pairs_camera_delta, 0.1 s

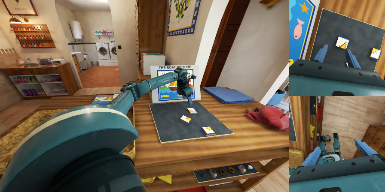R 392 85 -57, 0 87 50, 55 42 -73, 110. L 292 28 653, 43 74 52, 18 49 -85, 58. Base. Head 57 30. Camera 444, 0 -87 -50

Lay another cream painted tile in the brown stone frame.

R: position x=+0 y=+0 z=+0 | L: position x=+36 y=+29 z=+0 rotation rx=+0.0 ry=+5.0 rz=+2.3 | base forward=+0 left=+0 turn_left=+0.0
